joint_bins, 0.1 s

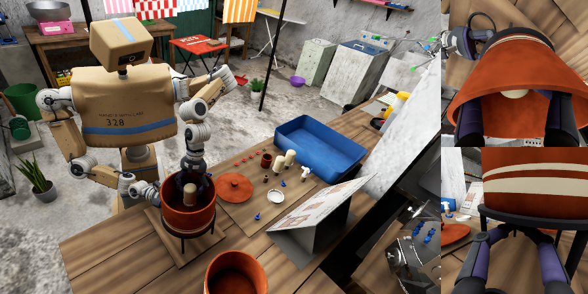R joints 29 -6 -67 66 20 7 113, 484 158 107, 68 72 14, 72 -69 2, 0, tips 0 -6 145, 0 7 146. L joints 128 18 -122 84 -59 28 35, 501 174 216, 21 -15 -97, 57 82 0, 40, tips 0 28 145, 0 -29 145. Torso joints 460. Base. Camera 1032 44 907, -70 30 -65, 33 94 9

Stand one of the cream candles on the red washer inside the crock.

128 129 128 131 127 123 127 0 128 128 128 128 128 128 129 128 128 128 127 129 128 50 128 128 128 128 128 128 128 128 128 128
